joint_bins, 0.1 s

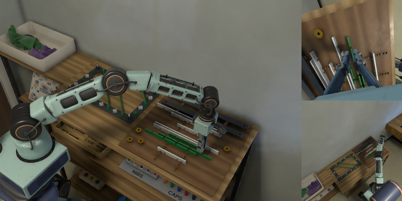R joints 39 65 -29 46 27 73 -150, 465 -519 77, 0 0 -100, -100 0 0, 12. Torso joints 331. Base. Camera -388 -826 1147, 61 41 -67, 55 -83 0

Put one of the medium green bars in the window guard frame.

116 118 122 151 133 119 126 22 128 128 128 128
